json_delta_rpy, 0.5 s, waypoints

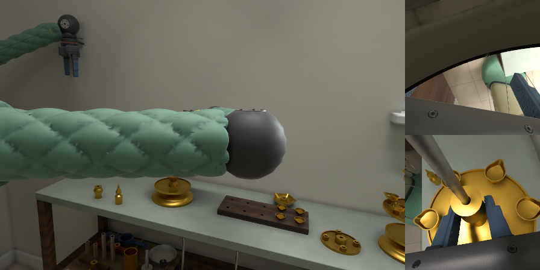R 733 -58 178, -37 61 -70, 85 52 0, 33. L 562 521 430, 0 0 -100, 0 -100 0, 110. Base. Camera 150 -852 500, 65 72 -24, 75 -66 6

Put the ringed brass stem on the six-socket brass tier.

{"right": {"position": {"x": -0.3, "y": -0.4, "z": -0.4}, "rotation": {"roll": -0.1, "pitch": 0.0, "yaw": 0.0}, "grip": 0.42}, "left": {"position": {"x": -0.5, "y": 0.2, "z": 0.3}, "rotation": {"roll": -0.1, "pitch": -0.1, "yaw": 0.0}}, "base": {"forward": 0.0, "left": -0.1, "turn_left": 0.0}}
